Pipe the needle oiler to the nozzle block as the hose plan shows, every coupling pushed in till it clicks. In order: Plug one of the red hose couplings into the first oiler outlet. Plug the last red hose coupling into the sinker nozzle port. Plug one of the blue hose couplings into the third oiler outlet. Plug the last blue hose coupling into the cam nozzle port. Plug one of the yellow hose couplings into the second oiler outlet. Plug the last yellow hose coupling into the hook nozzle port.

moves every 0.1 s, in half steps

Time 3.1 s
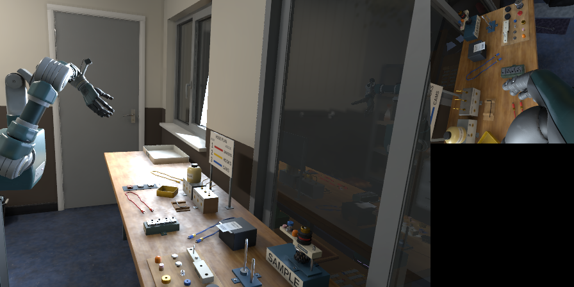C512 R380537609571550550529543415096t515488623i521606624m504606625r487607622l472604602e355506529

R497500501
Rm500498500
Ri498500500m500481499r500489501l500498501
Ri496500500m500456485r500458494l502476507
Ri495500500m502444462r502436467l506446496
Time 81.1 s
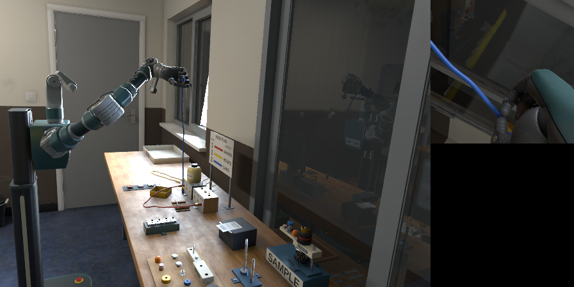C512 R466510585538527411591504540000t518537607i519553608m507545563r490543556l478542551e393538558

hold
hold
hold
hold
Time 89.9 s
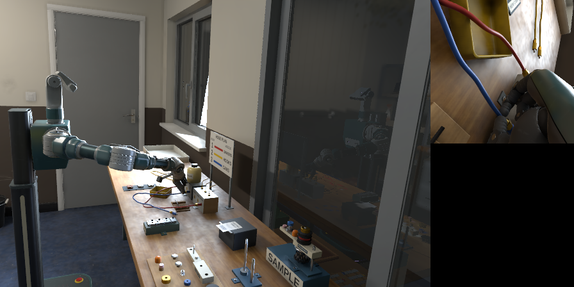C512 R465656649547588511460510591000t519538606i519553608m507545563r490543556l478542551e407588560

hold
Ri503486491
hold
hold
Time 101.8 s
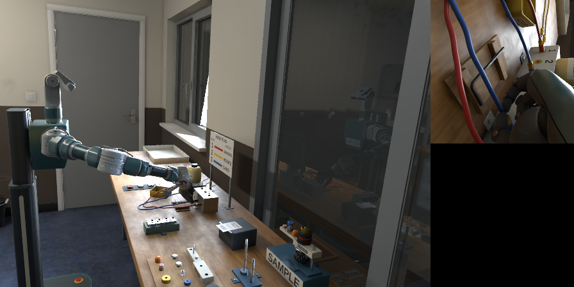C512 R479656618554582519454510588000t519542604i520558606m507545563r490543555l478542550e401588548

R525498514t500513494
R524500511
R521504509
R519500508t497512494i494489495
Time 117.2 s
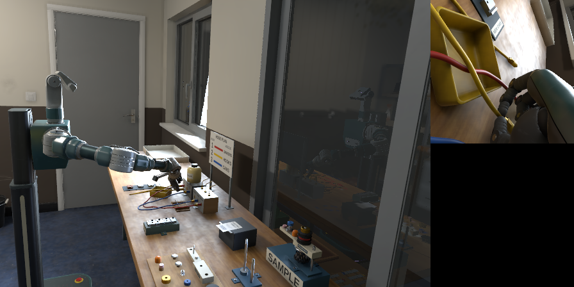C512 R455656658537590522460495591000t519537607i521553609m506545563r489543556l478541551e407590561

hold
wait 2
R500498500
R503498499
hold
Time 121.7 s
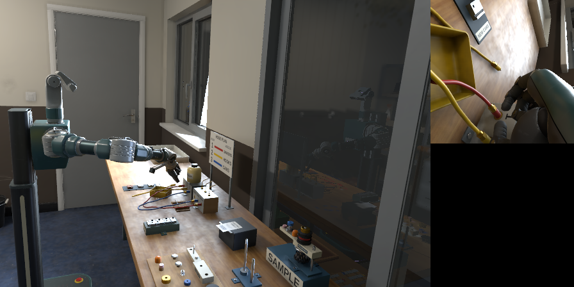C512 R453643663550584519460503592006t517532606i518563608m506543574r490540566l479539559e407580561

R460476538491500477500
R472484527494500484500
R484494513
R492498504499500497500
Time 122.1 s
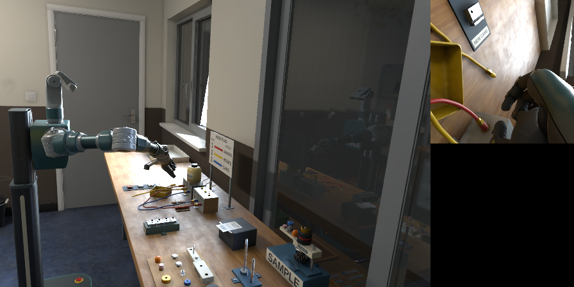C512 R448640668558579516460510591006t517532606i518563608m506543574r490540566l479539559e407569566

hold
hold
R504510505498500503500
R513524509496500507500
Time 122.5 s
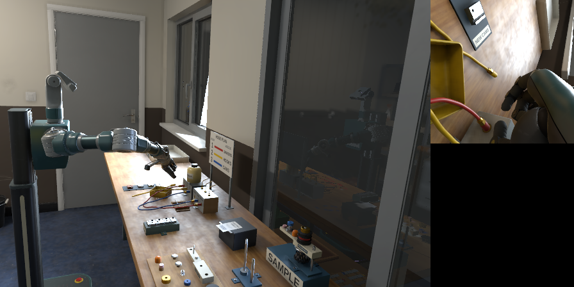C512 R449642668557580516460511591006t517532606i518563608m506543574r490540566l479539559e407570567

R523540515496498509500
R528546516495496511500
R521546512496498509500e508540532
R512538508497500505500e505528525
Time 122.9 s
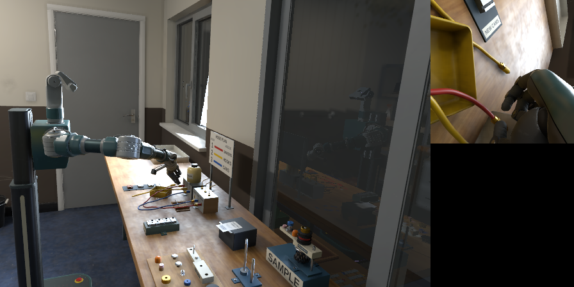C512 R454651671551585514458510590006t517532606i518563608m506543574r490540566l479539559e409579573

R502528504
R499524502
R497512501
R497504501
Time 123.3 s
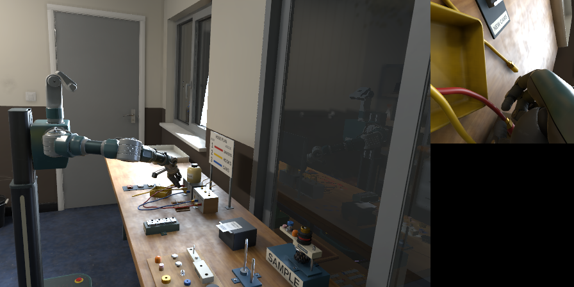C512 R455656671551585513458511590006t517532606i518563608m506543574r490540566l479539559e410582575

hold
Rt500502500i500497500
Rt500504500i500495500
Ri500495500
Rt500503500i500495500
Ri500495500
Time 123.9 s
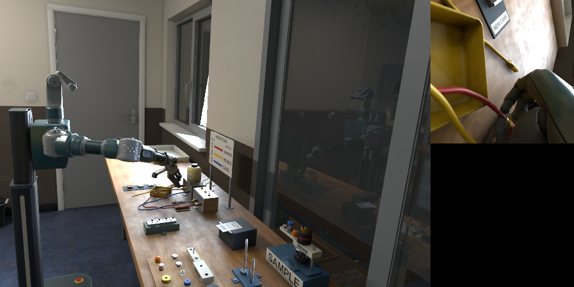C512 R455656671551585513458511590000t517536606i518558608m506543574r490540566l479539559e410582575

Rt500502500i501495500
Ri501495500
Rt500503500i501494499
R497500501i501494498
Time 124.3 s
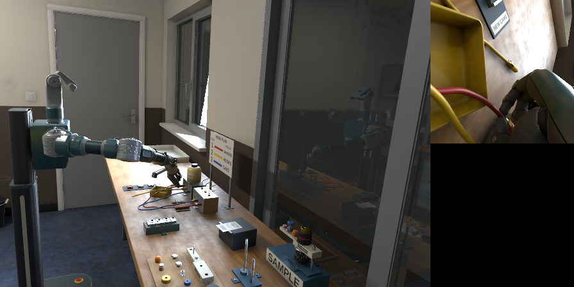C512 R455656671551585513458511590000t518536607i519554609m506543574r490540566l479539559e410582575

Rt500502499i500499499
Rt500503498i501496497m500500499
Rt500504498i501495497m500500497r500500497l500501498
Rt500504498l500500497
Rm500500497r500500497
Rm500500497r500500497l501500498
Rm500500497l501501498
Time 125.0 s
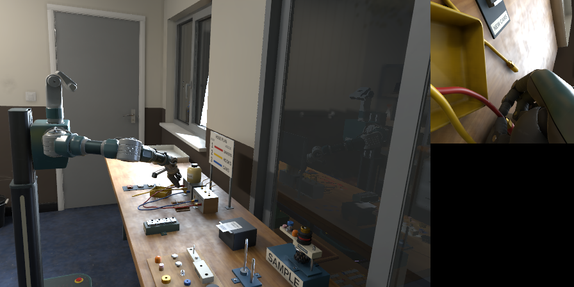C512 R455656671551585513458511590000t518537607i519554609m506543569r490540561l479539556e410582575

Rm500500497r500501498
Rt500505498l500501499
R502498504i501494497r500501499l500501499
R509498508r500501499
R512498510
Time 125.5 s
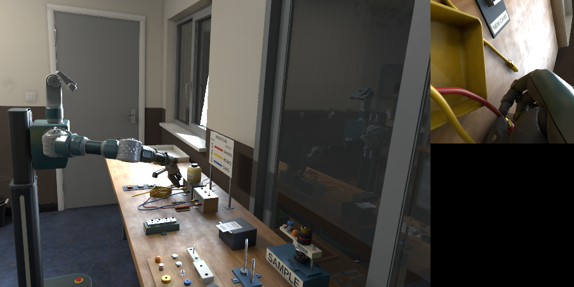C512 R455656671550585513458511590000t519537607i520553609m506543568r490541560l479541554e410583576

R517496511
Rt500505498i500494497
R514496507501500498500t499506498
R514496507t499507497i500493496
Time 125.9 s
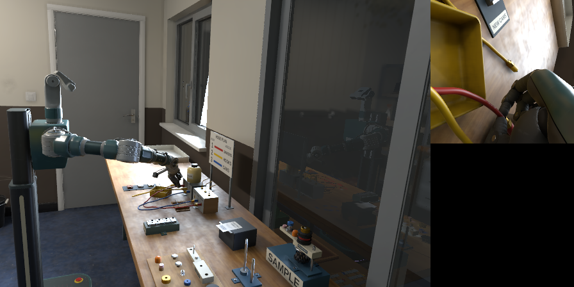C512 R456656672550586513458511590000t519537606i520553608m506543568r490541560l479541554e410584577

hold
Rt500508497i501492496
R519494508t500509497
R521492509i502491496m500501499
R524494511
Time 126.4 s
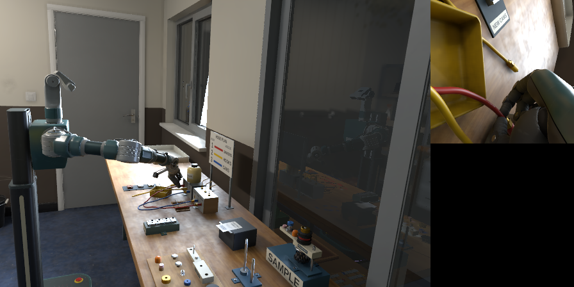C512 R456657672550586513457511590000t519536605i519553607m506543567r490541560l479541554e410585577

R528494512t500511496i502490495r500501499l500500499
hold
hold
R517494507t499512495i502489494m500500498r500500498l500500499
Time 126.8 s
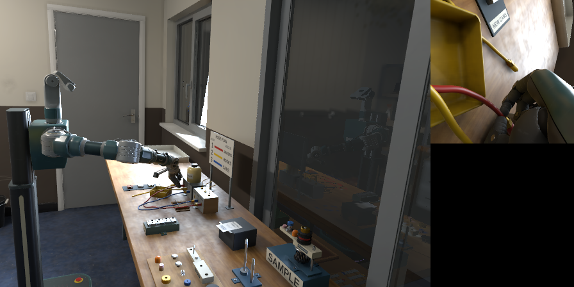C512 R456657672550586513457511590000t520537604i519553607m507544566r490542559l478541553e410585578

R508492503
R498492499t499513495i502487493
R492494497e500486493
R492494497t500514493i503486492m500501499r499501499l500501499
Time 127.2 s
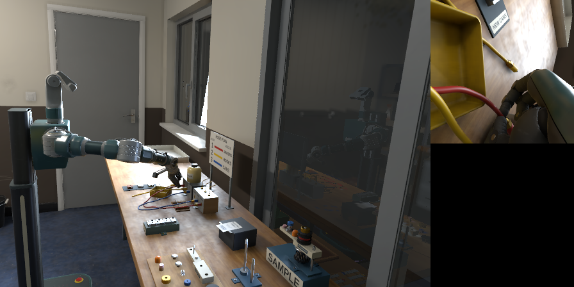C512 R455656672551585514458511590000t520537606i520553608m507544565r490542557l478541552e410583576

Rt500514493
R496496499m500500498
Rm500500499r500501499
Rt500514492r500500499
Rt499510494i502491493m500500502r500499501l501499501
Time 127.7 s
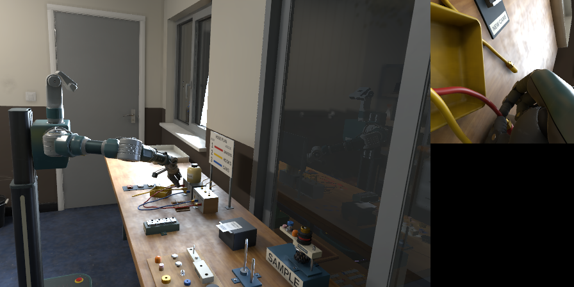C512 R455656672551585514458511590000t519537606i519553609m507545563r490543556l478542552e410582575

Rt499501498i500501497m500500504r500498506l501497503
Rt498495501i499508499m500499509r500499506l501498507
Rt498493501i498509499m500500507r500499504
Ri499508500m500500504r500500502l500500504
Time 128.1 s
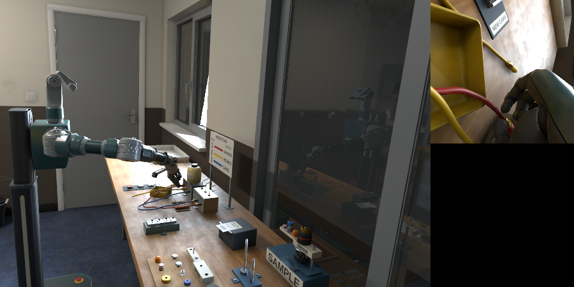C512 R455656671551585514458511590005t518533607i518561607m507544571r490541562l479539558e410582575

Rt500497500i500503500m500500502r500500502
Rt500500499m500500502r500500502l500500501
R496498502i500499500m500499503r500500502
R493484500
R487468498r500500501
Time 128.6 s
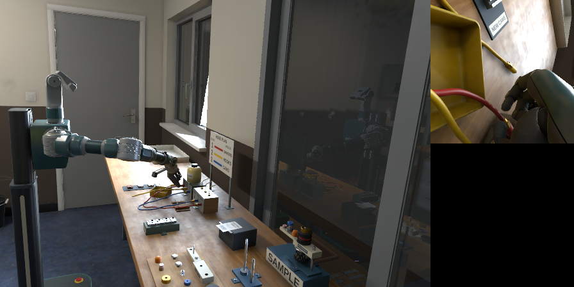C512 R455656672551585514458511590007t518532606i518563608m507544574r490541564l478539559e410581575

R479454503499496502500r500499501
R471454515501490503500
R462480547500476507500
R458510575499464509500e507542562
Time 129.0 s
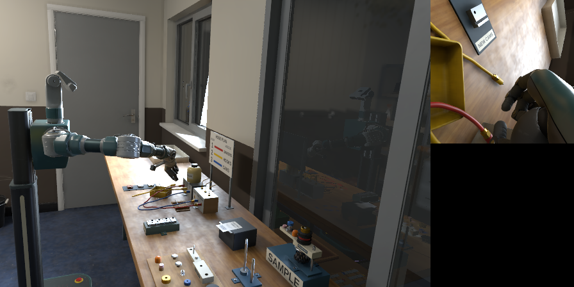C512 R449647675547586518450509586006t518532606i518562608m507543574r490540566l478539559e410580575

R458524585499462509500e504548577
R461520577500466507500e499546574
R468520556501474506500e496538557
R480520534502482504500
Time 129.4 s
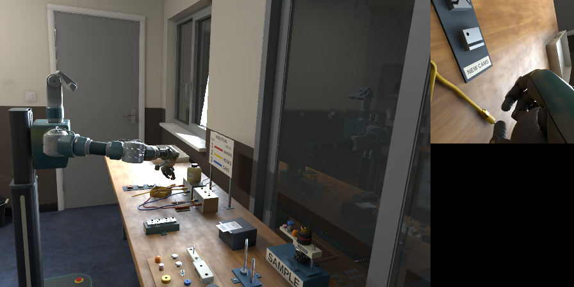C512 R441651691537589527431507572006t518532606i518562608m507543574r490540566l478539559e410589591

R490512515502490501500
hold
R497498501
hold
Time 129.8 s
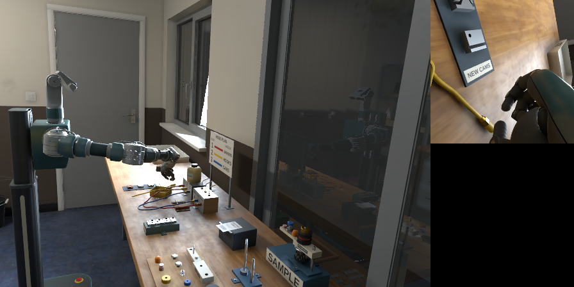C512 R440654694534589530426505567006t518532606i518562608m507543574r490540566l478539559e410591593

R499500502
R499514502
R498528499
R498536499
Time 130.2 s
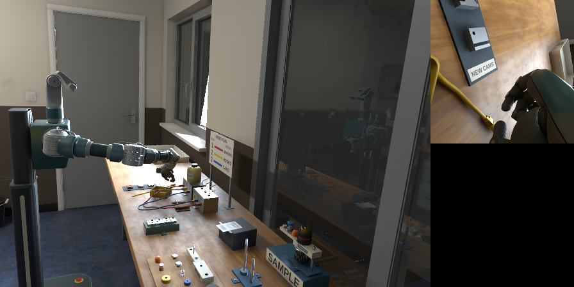C512 R440656694534589530426505567006t518532606i518562608m507543574r490540566l478539559e410593593

R498540499501498498500
R498534499
R498526499
R497512501
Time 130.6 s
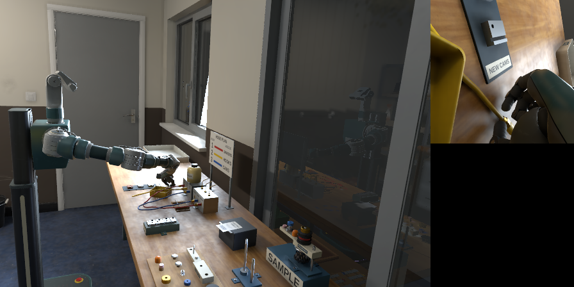C512 R440664694534589531426505567006t518532606i518562608m507543574r490540566l478539559e409598594

hold
Rt500502501i500498501
Rt500505501i501496501
hold
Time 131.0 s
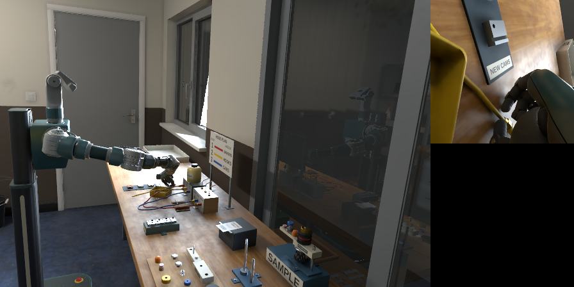C512 R440664694534588531426505567002t518535607i518560608m507543574r490540566l478539559e409598594

Rt500503500i501495500
R499504497t500502499i500495500
Ri500495500
Rt500501500i500495501
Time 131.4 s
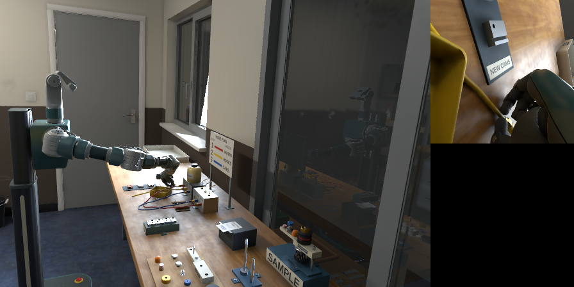C512 R440664694534589532426505567000t518536607i519556608m507543574r490540566l478539559e409598594

Rt500503500i500500501
Ri500501500
Rt500505499
Rt500505499
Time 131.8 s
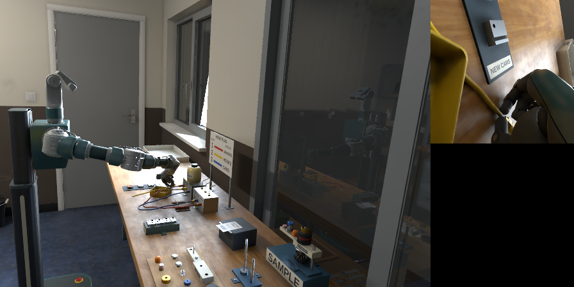C512 R440664694534589531426505567000t518538607i519557608m507543574r490540566l478539559e409598594

Rt500501499i500499500
Rt501503497i501496498m500500499r500500499
Rt501505496i501493497m500500497r500500497l501500497
Rt501506496
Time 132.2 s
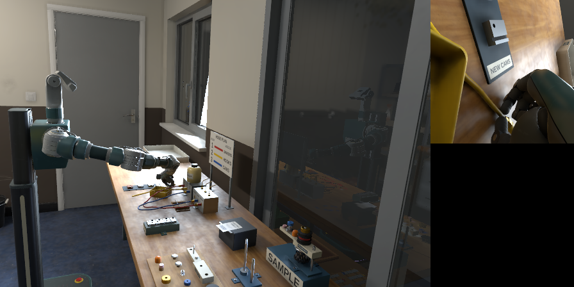C512 R440664694534589531426505567000t518538606i519556608m507543573r490540565l478539559e409598594

R498496499m500500497r500500497e500492500
R498488499m500500497r500500497l501501498
R499480502t500506497m500500497l501501498
R497480501t500504498i501497498m500500497r500500497l500500498
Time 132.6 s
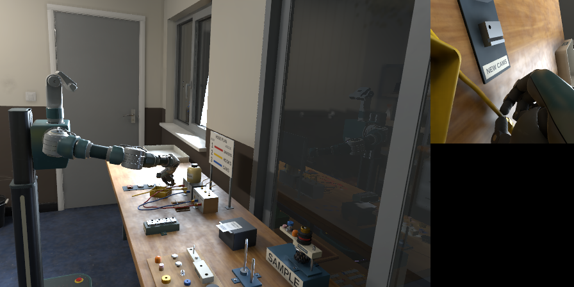C512 R440662694534589531426505567000t518538607i519556608m507544569r490540561l479540555e409596594

R497486501t500503498m500500497r500501498l500500498
Rl500501498
Rl500501499
Ri500497499r500501500
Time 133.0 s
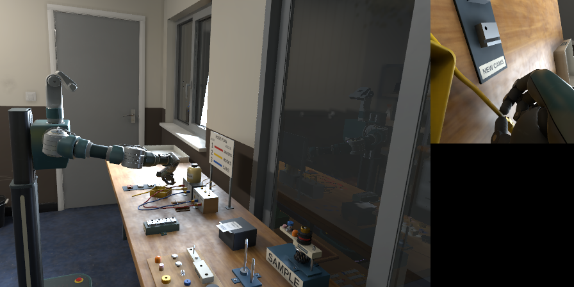C512 R440661694534589531426505567000t518538606i519556608m507544567r490541559l479541553e409595594

R497496501t500504498i500496498l500500501
R497482501505500496500t501507497i501494497m500501499r500501499l501500500
R496462502511500491500m500501498r500501498l500500499
R497444505520502484500m500501498l500501498
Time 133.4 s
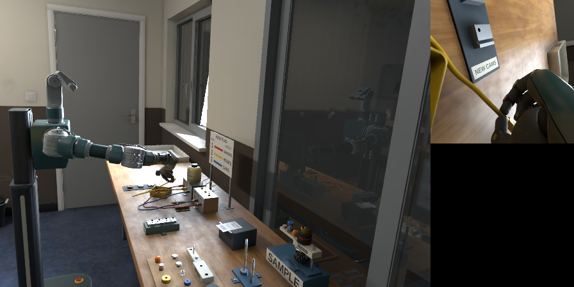C512 R440655694538585536426505567000t518539606i519555607m507545565r490542558l479541553e410594591

R498434506526504479500m500501498r499501498e503478449
R499436494529506478500m500500498e501478441
R497444476525508480500l500500499
R495454446518510483500
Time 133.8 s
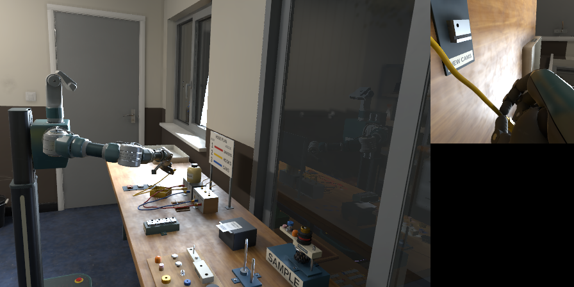C512 R441643693551572548430503571000t518539606i519555607m507545563r490543557l478542551e410589578

R492462418512512486500
R495468396507514490500e478460395
R496474382503514492500t500507496i501494497
R506482379499518494500t500508495i501492496
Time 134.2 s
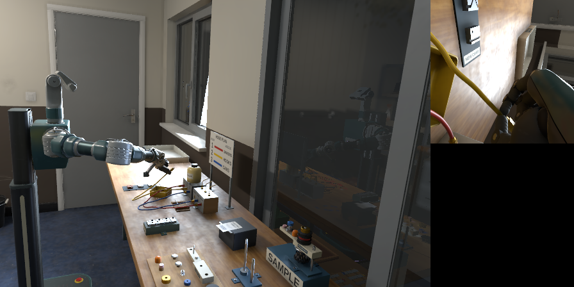C512 R441635668563563546439504579000t518539606i519555607m507545563r490543556l478542551e405581556

R517490380496520495500t501510494i502491495e455480405
R533494385495518497500t501511493i502490494e454496417
R548498390494514498500t501513492i502489493e457512431
R562506402493512500500t500512493i499490494r500501499e469522453
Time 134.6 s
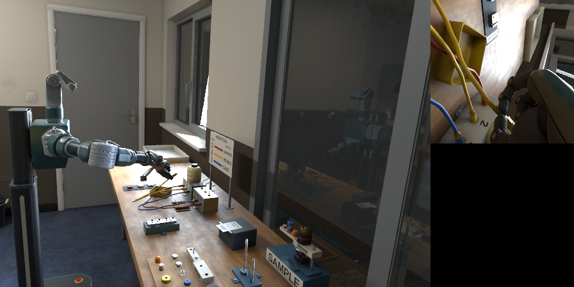C512 R450634642569563535449508586000t519539606i521555607m507545563r490543556l478542551e395579537

R571514415493512500500t499507496i498494497m500501499e480522472
R566524433493514503500t500505497i500496498e492514490
R555534450494516506500t500504498i501497499m500500501r500499501l501500501
R537530469494514506500m500499503r500499502l501499502
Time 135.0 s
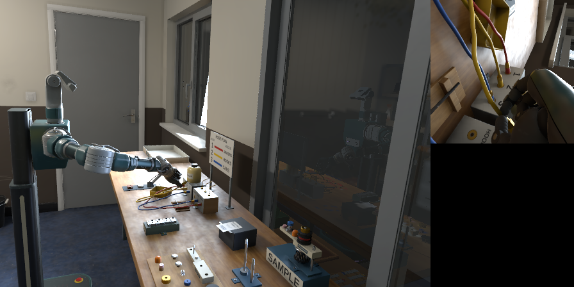C512 R464641629570567525458510590000t518539606i519555608m507545563r490543556l478542551e393583534

R522522481497510505500m500499504r500499503
R511508491r500499502l501499502
R501502498i500496498
Rm500500501l500500501
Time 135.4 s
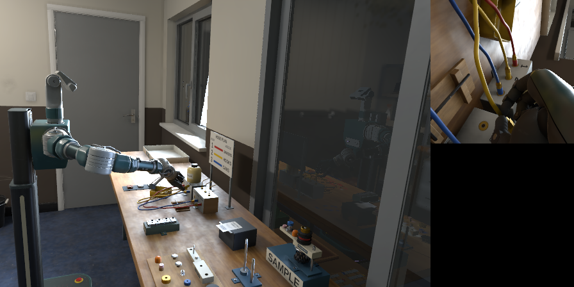C512 R467643627570568523460510591000t518539607i519555608m507544566r490542559l479540553e393584535

Rr500500501
hold
hold
R497502501498500503500
R499506502494498508500
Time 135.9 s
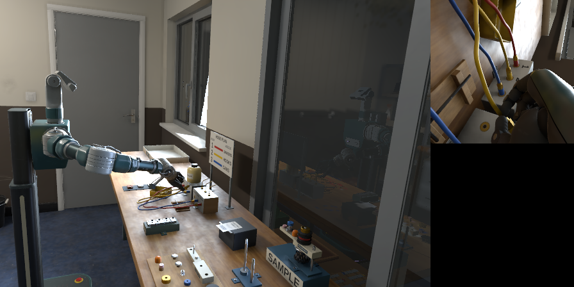C512 R467644626568570522460510591000t518539607i519555608m507544567r490542560l478541554e394584535

R501512503493498514500
R499520504490496522500
R501526503488496528500
R502528504486494532500
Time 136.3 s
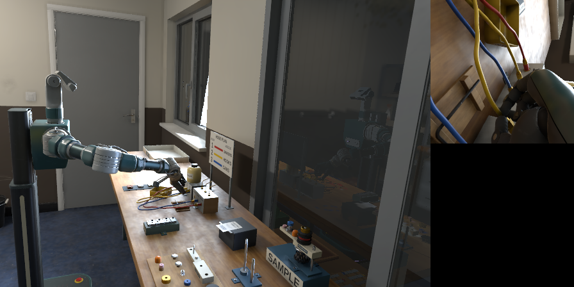C512 R467648627557580519457510589000t518539607i519555608m507544567r490542560l478541554e397584541

R504528505484494532500
R504526505486496529500e531506559
R506524506491496521500e525504553
R507522507494498513500e517512543
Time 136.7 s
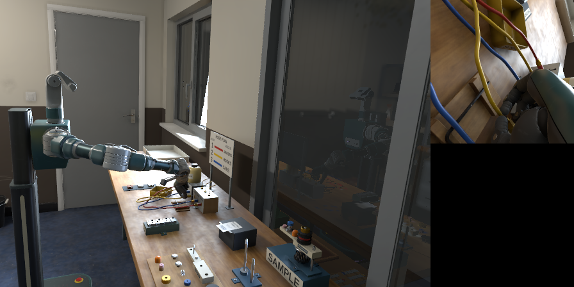C512 R468655628537592512451508587000t518539607i519555608m507544567r490542560l478541554e403586552

hold
R499504502
hold
Rt500505497i501495497r500500499
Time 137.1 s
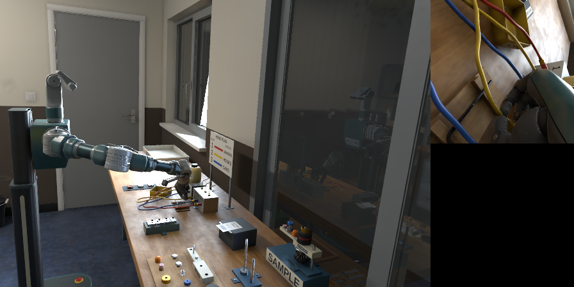C512 R468657628536593511451508587000t518539607i519555608m507544567r490542560l478541554e404587554

Rt500506497m500500499r500500498l501500499
R501498503i501494497m500500498r500501498l500501498
R505498503t500507496m500500497r500501498
R508498506r500501498
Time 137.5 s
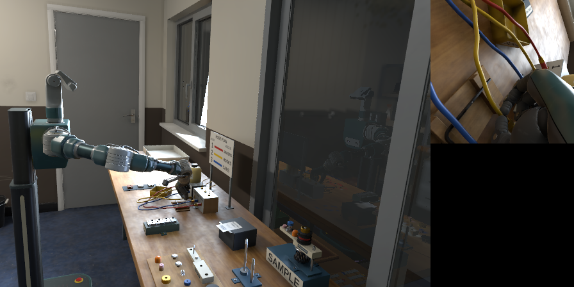C512 R469657628536593511451509587000t518539606i519555608m507544564r490543558l478541552e405587555

R510498507501500498500m500501498l500500499
R512496508502500494500
R508494506505498489500r500500499
R511492505507498486500t501508495i502493496
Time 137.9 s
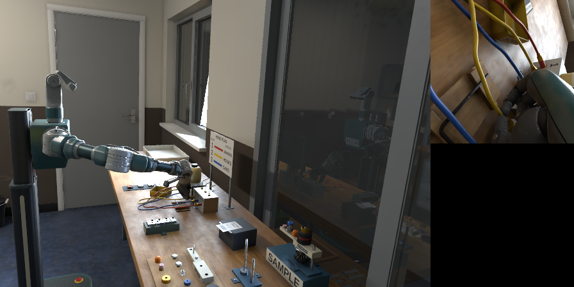C512 R471656629540591514450509586000t518539606i519555607m507545563r490543556l478541551e405588556

R517492507506500487500t501509495i502492496
R523494513t501511494i502490495
R526496515501500496500t501512493i501489494
R528494516
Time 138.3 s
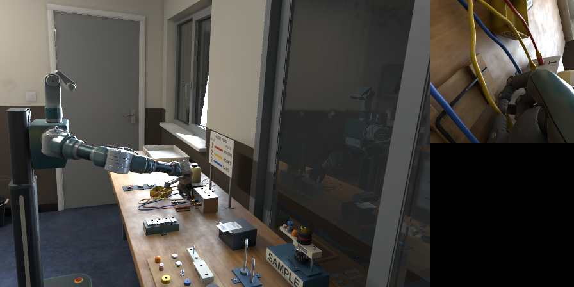C512 R473656630543589515450509586000t520539606i523555607m507545563r490543556l478541551e405589557

R522494514t499513493
R521496512i502487493
R522496510t501514493
R522496507
R523494505
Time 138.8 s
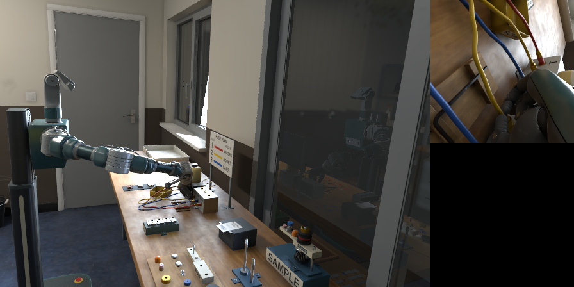C512 R474657630543589515450510586000t519539605i519555606m507545563r490543556l478541551e405590558

R520492506
R513492506
R505492503
R496492499e498486489
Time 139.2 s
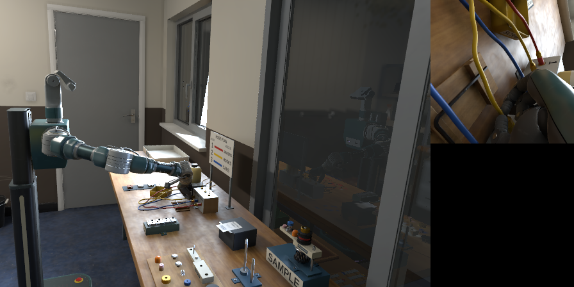C512 R474657630544589515450510586000t519539605i519555607m507545563r490543556l478541551e405590557

R491492499501502498500e496488485
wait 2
Rt501511494i502490494
Rt500508496i501492496m500499501r500500501
Rt500506497i501494497m500499502l501500501
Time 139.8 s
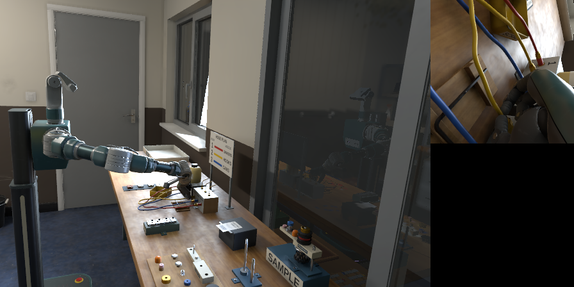C512 R473656630544588515451510587000t518539606i519555608m507545563r490543557l478541551e405588555

Rt500502498i501498498m500499505r500498503l501498502
Rt499496499i499504499m499500506r500498506l501498505
Rt499493500i499507500m499499505r500499504l501497505
Rt499493500i499506500m499501504r500499503l500499506
